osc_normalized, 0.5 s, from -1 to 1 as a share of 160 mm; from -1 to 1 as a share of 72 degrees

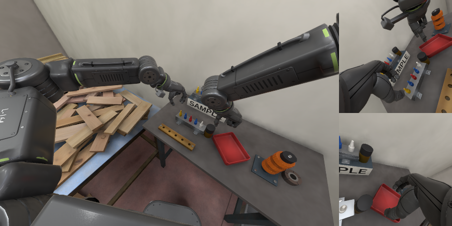R 451 -155 145, 1 0 -100, 27 -96 0, 50, tips 12 8 105, 20 71 105, 6 70 106, -9 34 54, -18 33 48. L 519 46 173, 5 -7 -100, -56 82 -8, 27, tips 13 -19 104, 20 -59 105, 6 -59 105, -8 -34 56, -18 -33 50. Base. Camera 132 15 514, 67 12 -73, 17 -98 0

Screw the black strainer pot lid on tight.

[-0.309, -0.259, 0.122, 0.003, 0.001, 0.192, -0.23, 0.006, 0.001, 0.000, 0.000, 0.000, 0.000, 0.000, 0.000, 0.000, 0.000, 0.000, 0.006, 0.002, 0.000, 0.006, -0.002, -0.005, 0.001, 0.000, 0.000, 0.000, 0.32, 0.000, 0.000, 0.000, 0.000, 0.000, 0.000, 0.000, 0.000, 0.000, 0.000, 0.000, 0.000, 0.000, 0.000, 0.000, 0.000, 0.000, 0.000]
